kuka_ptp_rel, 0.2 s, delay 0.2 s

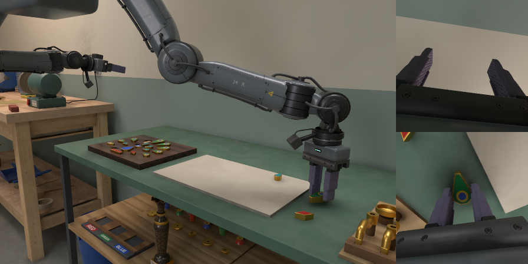R joints 12 23 62 54 -2 -80 -36, 268 -717 26, 0 0 -100, 44 90 1, 32. L joints -40 -6 6 135 -10 -15 -3, 413 246 305, 98 -3 -17, 4 100 4, 94. Torso joints 579. Base. Camera -459 -899 323, 77 60 -21, 61 -79 1

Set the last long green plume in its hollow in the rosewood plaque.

R: PTP_REL {A1 -1.49, A2 -4.50, A3 -1.31, A4 9.25, A5 -0.27, A6 -4.53, A7 0.32}
R: GRIP(0.5)
L: PTP_REL {A1 0.01, A2 0.06, A3 0.08, A4 0.02, A5 -0.03, A6 -0.02, A7 0.08}
